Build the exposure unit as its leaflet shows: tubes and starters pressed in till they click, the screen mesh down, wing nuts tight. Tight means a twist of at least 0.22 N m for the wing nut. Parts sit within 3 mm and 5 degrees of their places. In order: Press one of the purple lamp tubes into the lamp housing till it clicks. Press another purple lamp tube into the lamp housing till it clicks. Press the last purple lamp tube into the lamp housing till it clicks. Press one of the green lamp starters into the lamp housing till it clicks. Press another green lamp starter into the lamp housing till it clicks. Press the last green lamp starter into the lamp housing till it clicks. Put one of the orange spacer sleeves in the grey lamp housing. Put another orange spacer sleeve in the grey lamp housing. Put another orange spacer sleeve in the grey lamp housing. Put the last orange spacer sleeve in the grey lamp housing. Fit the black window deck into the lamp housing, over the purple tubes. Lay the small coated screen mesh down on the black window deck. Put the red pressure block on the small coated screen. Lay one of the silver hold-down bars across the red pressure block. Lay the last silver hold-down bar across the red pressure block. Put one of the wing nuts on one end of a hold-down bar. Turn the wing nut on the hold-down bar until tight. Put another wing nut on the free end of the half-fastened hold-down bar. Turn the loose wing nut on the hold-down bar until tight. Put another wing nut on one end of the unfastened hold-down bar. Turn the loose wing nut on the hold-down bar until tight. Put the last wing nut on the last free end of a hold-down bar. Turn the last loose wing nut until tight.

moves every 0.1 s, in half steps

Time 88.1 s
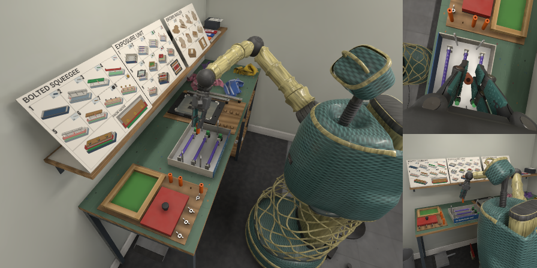C542 R499672466484594469410499544018e584616577

R516510608502492499500e562544561
R516510608502492499500e562548556
R515510606502492499500e562546552
R515510598502492499500
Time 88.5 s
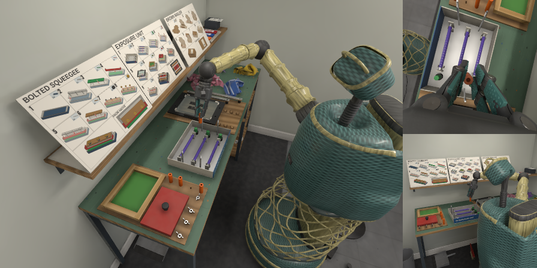C542 R502673487486594468408499539018e598627590

R512508583
R509506563502498499500
R505504542
R504504527
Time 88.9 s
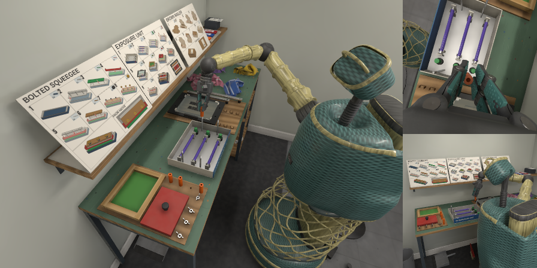C542 R505675505487594467407500536018e607632596

R502502517
R501500511500500500500
R501500506
R502500504
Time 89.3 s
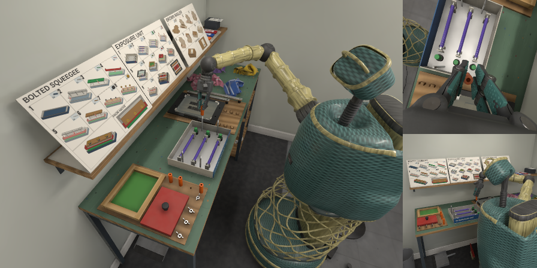C542 R505675508487594467407500536018e609633597

hold
hold
hold
R503506501
R504514503502500499500
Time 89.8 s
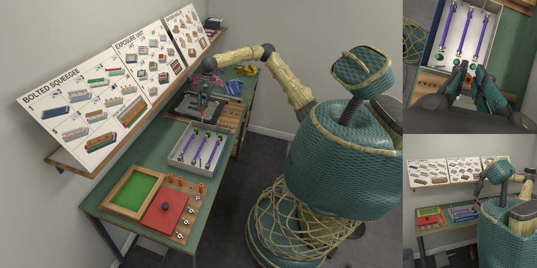C542 R506676508487594468407500536018e610633597

R501518502
R500518500e496512502
R502526499
R502536499
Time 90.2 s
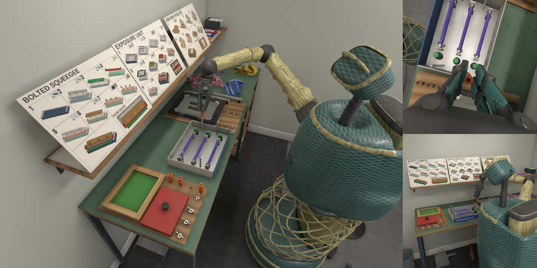C542 R506681509488594468407500536018e609635598

R499546498
R499552498
R502552499
R502550499
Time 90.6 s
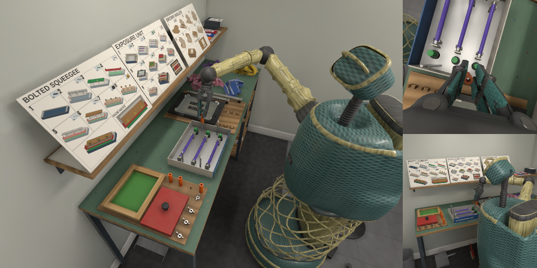C542 R506692509488594468407500536018e609638598

R502552499e498522505
R502554499
R500550500
R502544499
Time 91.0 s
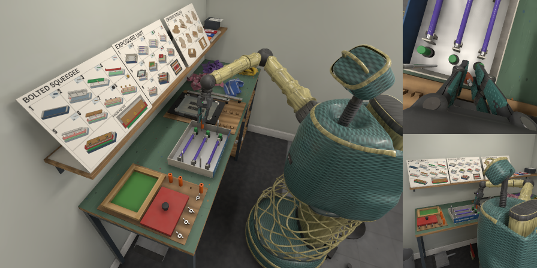C542 R506704509488594468407500536018e608642599

R502532499
R500520500
R500510500
R502502499
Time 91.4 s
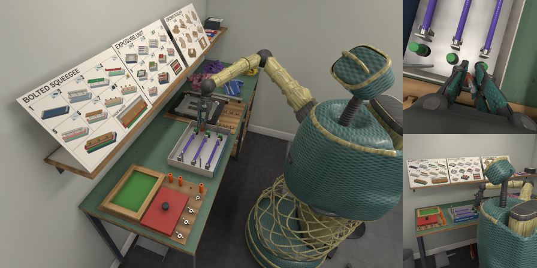C542 R506709509488594468407500536018e608643599

hold
hold
R500498500500500500511
hold
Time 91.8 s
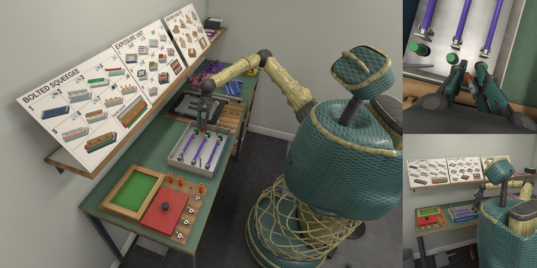C542 R506709509488594468407500536029e608643599

R502498499
hold
R500488500
R500466500
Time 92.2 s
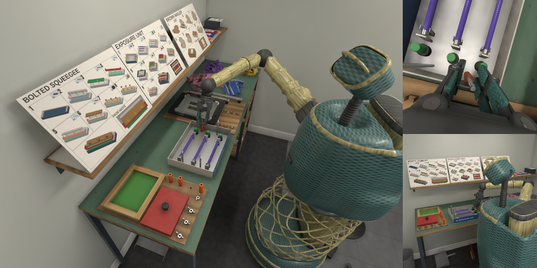C542 R506707509488594468407500536029e608643599

R499438498e504488498
R499412498
R493410481500498500507
R483430453497496499500
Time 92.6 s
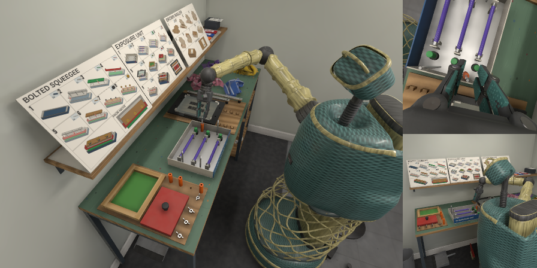C542 R505689506487594468406500535033e608638598

R470458426497494499500
R462480410496494500500e428468458
R458490402496492500500e421476454
R457494401495492503500e421478450
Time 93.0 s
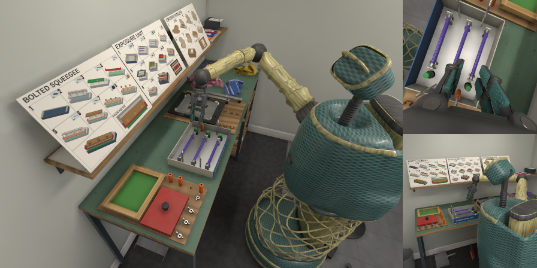C542 R496685486490593464404501530036e593630589

R459494400495492503500e425480448
R459492400494494501500e428482444
R459494400494494501500e429484442
R460496402495492503500e430488441
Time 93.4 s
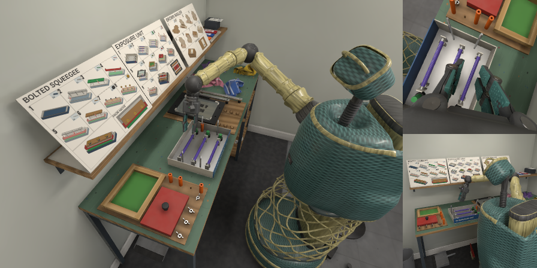C542 R488683467491592461403502525036e576626576

R460492402493492504500e433490437
R459494400493494504500e434494435
R457494401495494503500e435498432
R457492401495492503500e438498430
